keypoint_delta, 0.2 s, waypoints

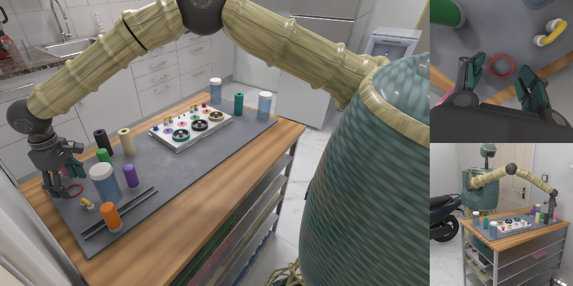R -447 501 482, 0 100 1, -11 1 -99, 70. Base. Camera 546, -1 60 80, 100 2 0

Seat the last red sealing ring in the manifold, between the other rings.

R501512500499501498499500498 B500500500
